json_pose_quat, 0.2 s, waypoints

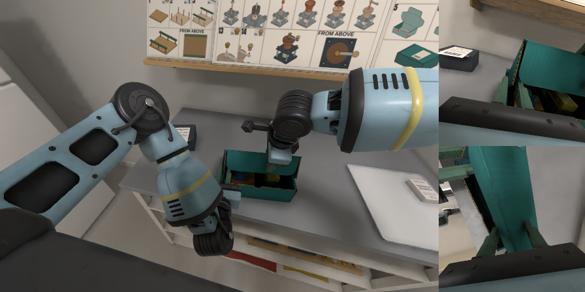R 518 -55 152, 29 1 -96, 95 7 29, 54. L 482 79 103, 99 10 -9, 10 -100 2, 17. Base. Head 14 44. Camera 171 20 514, 70 17 -69, 24 -97 0
{"right": {"position": [0.518, -0.055, 0.152], "rotation": [0.103, 0.673, 0.724, 0.106], "gripper": 0.054}, "left": {"position": [0.482, 0.079, 0.103], "rotation": [0.026, -0.737, -0.042, -0.674], "gripper": 0.017}, "base": [0.000, 0.000, 0.000], "head": [0.242, 0.761]}

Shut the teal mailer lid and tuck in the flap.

{"right": {"position": [0.518, -0.055, 0.151], "rotation": [0.104, 0.674, 0.724, 0.105], "gripper": 0.053}, "left": {"position": [0.455, 0.076, 0.105], "rotation": [0.027, -0.781, -0.042, -0.623]}, "base": [0.000, 0.000, -0.001], "head": [0.239, 0.761]}
